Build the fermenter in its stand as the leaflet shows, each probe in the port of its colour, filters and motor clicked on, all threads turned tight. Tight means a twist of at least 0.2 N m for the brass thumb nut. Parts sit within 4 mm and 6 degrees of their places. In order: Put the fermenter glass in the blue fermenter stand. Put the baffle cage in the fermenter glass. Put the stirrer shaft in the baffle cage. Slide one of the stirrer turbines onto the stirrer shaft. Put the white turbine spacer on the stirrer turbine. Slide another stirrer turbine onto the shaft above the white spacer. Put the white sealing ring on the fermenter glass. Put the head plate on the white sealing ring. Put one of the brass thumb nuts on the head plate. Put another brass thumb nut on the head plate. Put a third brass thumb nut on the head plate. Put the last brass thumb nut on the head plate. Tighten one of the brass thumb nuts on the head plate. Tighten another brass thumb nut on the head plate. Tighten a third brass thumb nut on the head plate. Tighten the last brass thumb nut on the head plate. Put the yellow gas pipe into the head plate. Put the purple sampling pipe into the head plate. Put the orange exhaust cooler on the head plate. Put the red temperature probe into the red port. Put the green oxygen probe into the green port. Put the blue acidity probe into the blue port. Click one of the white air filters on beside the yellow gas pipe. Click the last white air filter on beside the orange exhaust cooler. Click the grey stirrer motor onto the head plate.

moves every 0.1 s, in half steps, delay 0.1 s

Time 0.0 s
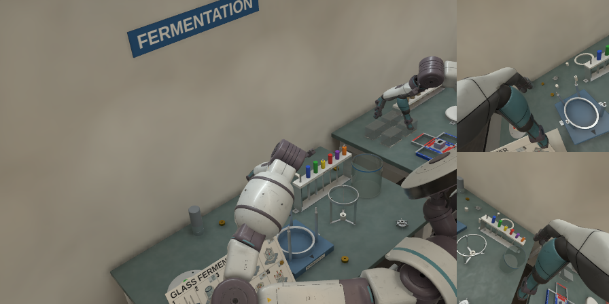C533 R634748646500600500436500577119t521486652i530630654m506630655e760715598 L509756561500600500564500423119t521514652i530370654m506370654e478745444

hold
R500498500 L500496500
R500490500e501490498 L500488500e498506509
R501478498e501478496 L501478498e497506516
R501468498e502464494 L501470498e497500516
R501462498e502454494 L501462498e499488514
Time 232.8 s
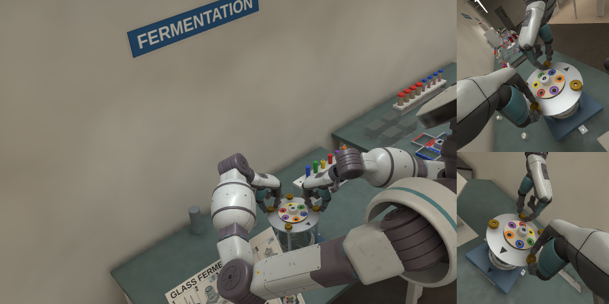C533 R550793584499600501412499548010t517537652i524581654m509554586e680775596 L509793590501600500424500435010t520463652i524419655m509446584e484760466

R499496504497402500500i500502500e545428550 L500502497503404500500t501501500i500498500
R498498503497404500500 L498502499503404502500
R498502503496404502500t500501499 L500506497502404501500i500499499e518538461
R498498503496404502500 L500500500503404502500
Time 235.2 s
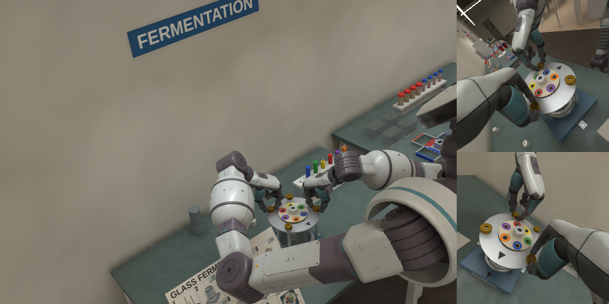C533 R550793584499600501427499568011t518536653i524580654m509555580e676778593 L509793590501600501410501456010t520463653i525419654m509446583e483757472

R499492502502404501500t501501500i501501500e567428551 L501504496500404500500i500499500
R499496502500402500500t500499500i500502500 L501506496502402501500t501501499i500498500
R499498504497406500500i500503500 L500502497502404501500e513536437
R499498504497408500500 L498502499503406500500t501501499e533560457
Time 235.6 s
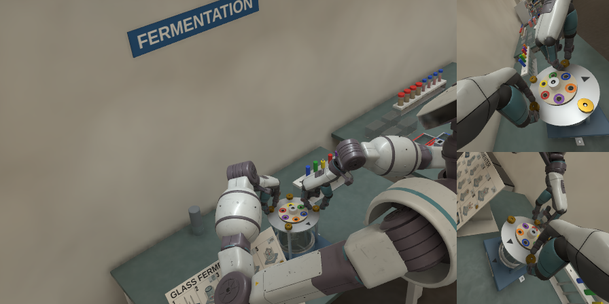C533 R550793584500600502400499508013t519535653i525582654m509555580e685764603 L509794589500600500457500410011t520463652i525417654m509446584e483762457

R499498504496408502500t500499500i499501500m500499502 L500502500503408500500
R499500502494408501500t501497500m500499506 L501502498503408502500t500503500i499500500m500500503e539554492
R498498503496408499500t502497500m500500508 L498496499502408504500t501503501m500500505
R497502500498404499500m500500508 L501496498500404503500m500500506
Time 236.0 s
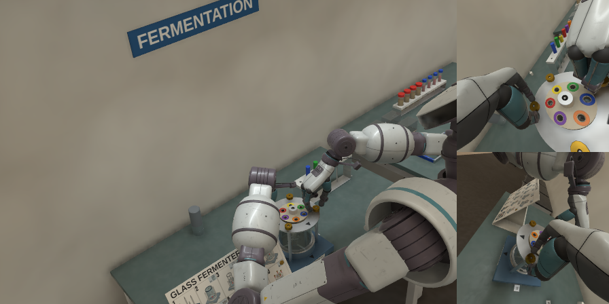C533 R550793584499600500415499447015t519533653i524584654m509554586e681756609 L509793589500600501519501402014t520466652i524417654m509446587e491773455

R497508498497406500500 L501496498500404503500i499500500m500500505
R497506500497436500500 L503494500502434504500
Rt501500501i499500501m500501502 Lm500500502
hold
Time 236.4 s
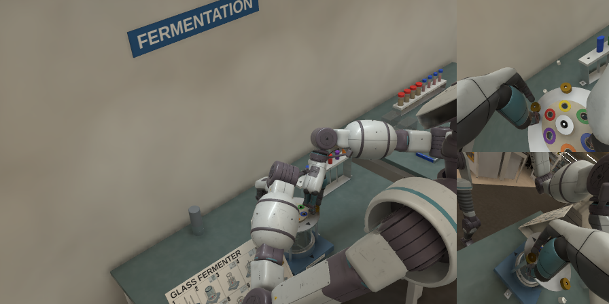C533 R549794585499600499447498415016t520532653i523584655m509554591e671755610 L509793589499600502560502420015t521467653i523417654m509446592e498780462

hold
Lm500500501
R500500500
R500500500498502499500t501505500i501495500m499500501 L499504502500504500500t501497500i500502500
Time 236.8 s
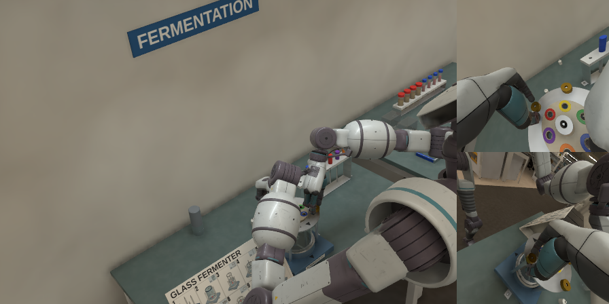C533 R549794584499600499447498415016t521532654i523584655m509555592e671755610 L509793589499600501560502420015t521467653i523417654m509446593e498779462

R501500498498510499500t501507499i501493499m499500500 L500506500500512500500t500496500i500503500
R501500498500532500500t502521494i503480494m500500497 L500508500498534499500t500496500
R501500498503566500500t503531488i505468487m500499496 L500504500498566499500i500503500
R503500500500588500500t503525491i504474490m500500496 L499500502501588498500t501486496i502514496m500500498
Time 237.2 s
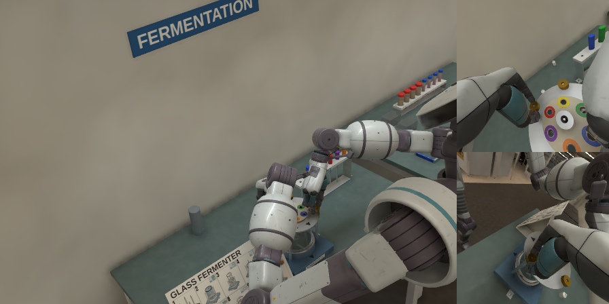C533 R549794584500600499429499430008t521539653i523579654m509554590e676756610 L509794589499600500539501408010t521463653i523418655m509446593e494777458

R503498500500594503500t503521493i504478492m500500496 L497498500501594498500t503470489i505530489m500500496
R501498498500592503500t503523492i504476491m500500496 L499498502501592496500t505461483i508539482
R501498498502590501500t503521493i504477492m500500496e531534473 L499496502501590496500t504464484i507537483m500500496
R501498498502590501500t502520493i503479493m500500496 L500496503501592496500t505465485i507537484m500500496
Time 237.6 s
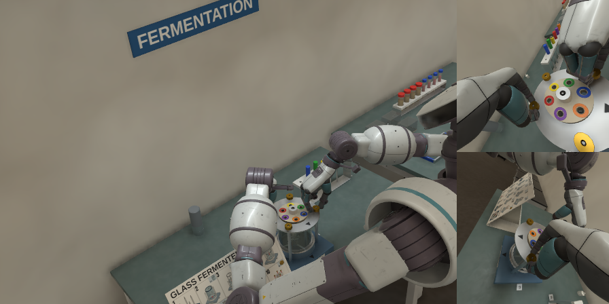C533 R550794584500600499401500487008t521538653i523579654m509554585e686760606 L509794589499600501476501403006t521460652i523421654m509446589e486767455

R501498498502594501500 L502496501500594497500t505467487i506534486m500500496
R501498498502598501500t502519494i503481494m500500496 L502496501500596497500t504471489i505531488m500500496
R501498498503600500500 L502496501500600497500t504476492i503526491m500500496
R500498497504602501500t503518494i503482494 L502496501498602499500t504482494i503520494
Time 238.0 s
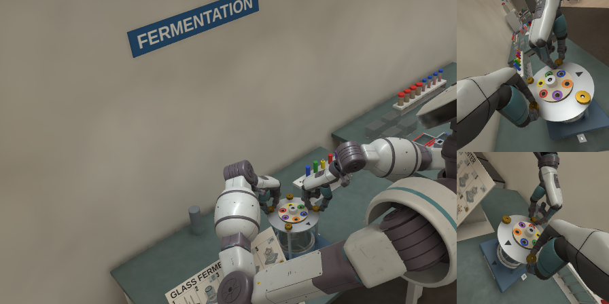C533 R550794584499600499414500551008t521538652i523579654m509555580e681772598 L509794589501600501421502439006t520460652i523421654m509446583e484760466

R500498497504570501500t501508498i501492498m500500501 L502494501498570499500t502491498i502509498m499500500
R501496498503524500500t500501500i500501500m500500502 L502490501498520499500t500499500i501500500m500500502
R501494498502468497500t501500500 L501494498497466500500t499499500i500499500
R500492500501426498500i500501500e557444541 L501498496499426502500t499499499
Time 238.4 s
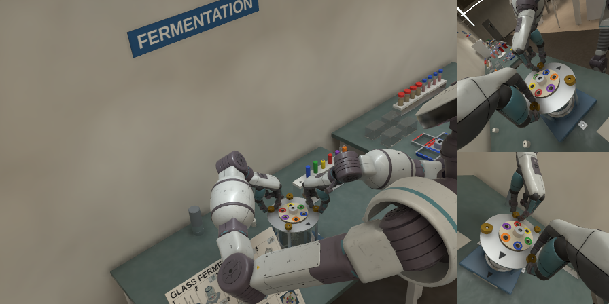C533 R550793584499600501427499569011t521536653i523580654m509554582e675776595 L509793590502600500410502457010t520463653i524419655m509446584e484758473

R500492500500406500500t500500499i500501500e569428548 L501504496499404502500t500499499i500499499m500500501
R500494503499402502500t500499500i500501500 L500504497502400501500t501501499i500499499
R500498503496404502500 L498502499502404501500i500498500
R500500503496408502500t500499500 L498502499503408500500t501501500e513534450
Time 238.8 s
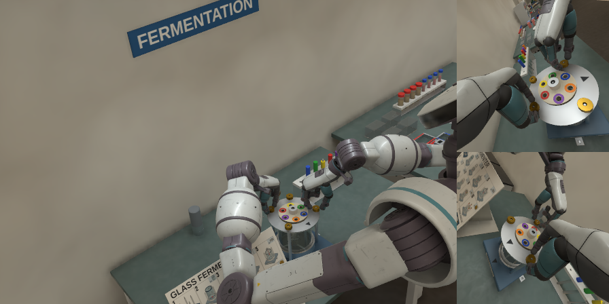C533 R550793584500600501400500509013t521535653i523582655m509555582e686762604 L509794589501600500455500411011t520464652i523417654m509446585e484762458

R498500503496410502500 L498502499503408502500
R499500502497408500500 L501502498503408502500t500502500m500500502
R499498502497408500500 L501498498503408502500t501503501m500500505
R499502502496404499500t500499500m500500503 L501496498502404501500m500500506
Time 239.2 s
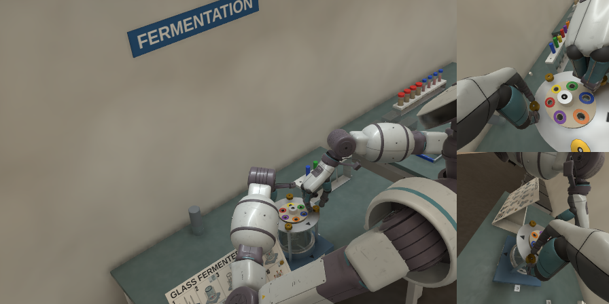C533 R550793584499600500415499448013t521535652i523582655m509555582e682755609 L509794589501600501517501401014t520465652i523416654m509446587e489771454

R497508500496404499500t500499501i499501500m500500511 L503494500500404503500t501501501i499500500m500500506
R497506500497440500500t500503501 L502496501502438504500t501496500i500503500
R498502499498488499500t501508498i501492498m500500506 L500502500501486506500i500504500
R501500498500540497500t503524493i504476493m500500498 L498504499499540504500
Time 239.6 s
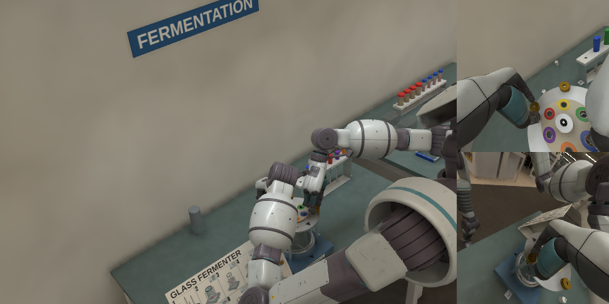C533 R549794584499600498443498418010t521537653i523582654m509554592e672754611 L509794589500600501556501417011t521464653i523419655m509446593e495777460

R502498497501576498500t505537485i507462484m500500496 L500500500499576502500t500497499i500503499
R503498500500592500500t506541481i508458480m500500496 L498500499501592498500t502481494i503518494m500500497
R503498500500594503500i507460481m500500496 L499500502500594497500t504466487i506533487m500501496
R503498500500592503500t508539483i506462483m500500496 L499500502500592497500t505459481i508541480m500501496
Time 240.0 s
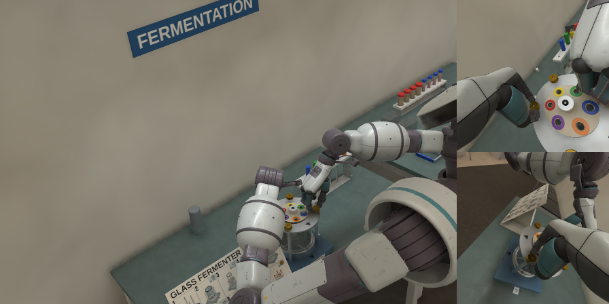C533 R550794584500600499407499463006t518539652i525578654m509554587e684755609 L509794589499600501501501400006t521460652i524420654m509446590e487768454

R501498498502590501500t508535486i505466485m500500496 L502498501501590496500t505460482i507541480m500500496
R501498498502590501500t508529489i503471488m500500496e502550468 L502498501501590496500t507461483i506540481m500500496
R500498497502594501500t508522493i501477492m500500496 L502498501500592497500t508463484i506537483m500500496
R501498498503596500500t508516495i502484495m500500496 L502498501500596497500t508467487i506533487m500500496
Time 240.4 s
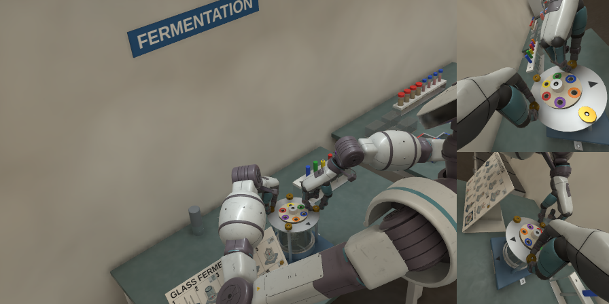C533 R550794584499600499403499525007t519539652i523578654m509554582e686764603 L509794589500600501441501419006t519460652i523421654m509447585e483761459

R501500498503598500500t506512497i502489497m500501497 L502498501500600497500t507473490i505527490m500500496
R500500497503594500500t504508498i501492498 L502496501498594499500t505481494i503519494m500500498
R500498497503556500500t499503499i500497499m500500501 L502494501498554499500t501493498i501507498m500500501
R500498497504508498500t498501500i500501500 L503492500497506500500t499500500i499500500m500500503
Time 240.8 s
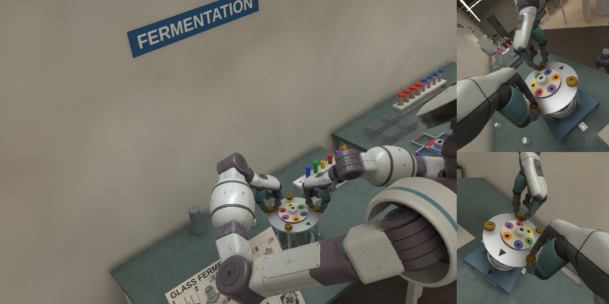C533 R550794584499600500433499574010t520537653i523579654m509555579e674776595 L509794590502600501406502465007t520462652i523421654m509447582e484756474

R500494497503454500500t499501500m500499502e535464527 L502496497497452500500i500499500
R500492497500418500500t500501500i500501500 L500500497499416502500t499500500m500500501
R502492501500404500500i500501500 L501506496500402500500i500499499
R500496503499404502500t500498499i500502500 L500504497502402501500t501501499i500499499
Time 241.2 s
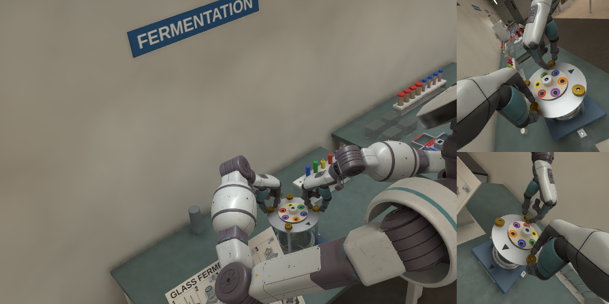C533 R550793583500600501407499537011t520536653i523581654m509554581e683767602 L509793589501600500432501426010t518463653i523419654m509447584e482759463

R499498504496406502500 L498502499502406501500t501501499e518544441
R499500504496408502500 L498502499502408501500e536560460
R498498503496408502500m500500502 L501502498502408501500
R499500502497408500500t501498501m500500506 L500500497503408502500
